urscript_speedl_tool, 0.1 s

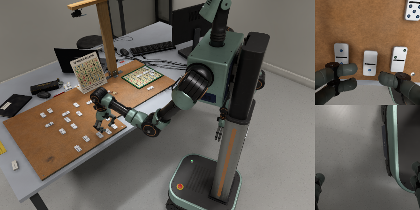R 429 1346 1279, 0 100 0, -52 0 -85, 126, tips 0 -75 146, 12 74 147, -12 74 147. L -319 1005 1007, 0 100 0, 72 0 69, 27, tips 0 23 130, 12 -21 131, -12 -21 131. Base. Camera 1793, -2 64 77, 100 3 0

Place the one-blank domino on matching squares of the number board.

speedl(in_tool([-0.002, -0.003, 0.002, -0.03, 0.01, 0.00]), a=5) # right
rq_move(0) # right
set_thumb([0.000, 0.000, 0.000]) # right
set_index([0.000, 0.000, 0.000]) # right
set_middle([0.000, 0.000, 0.000]) # right
speedl(in_tool([0.005, 0.005, 0.000, 0.00, 0.00, 0.00]), a=5) # left
rq_move(199) # left
set_thumb([0.000, 0.000, 0.000]) # left
set_index([0.000, 0.000, 0.000]) # left
set_middle([0.000, 0.000, 0.000]) # left
set_base([0.003, -0.004, 0.00])
